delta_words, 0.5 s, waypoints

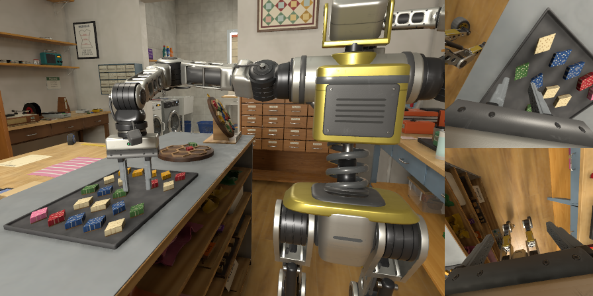R 515 18 1045, 0 100 0, 96 0 -29, 110. L -207 240 625, 0 100 1, -99 0 -14, 41. Base. Camera 313, 0 24 97, 100 1 0

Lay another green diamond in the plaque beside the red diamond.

R right 0 L left 1 down 18 near 12 ccw 5 B500500500
